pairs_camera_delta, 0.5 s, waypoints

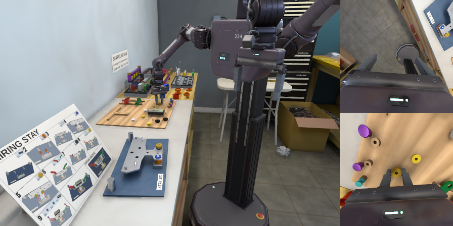R -76 -73 1619, 2 92 39, -91 17 -37, 29. L 248 -64 641, 2 92 39, -67 -28 69, 110. Base. Camera 1441, -2 -92 -39

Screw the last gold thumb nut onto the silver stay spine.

R: position x=-1 y=-29 z=-58 rotation rx=-0.2 ry=-7.0 rz=-2.7 grip=-29 | L: position x=+1 y=+0 z=+0 rotation rx=+0.0 ry=+0.0 rz=+0.1 | base forward=+0 left=+0 turn_left=+0.0
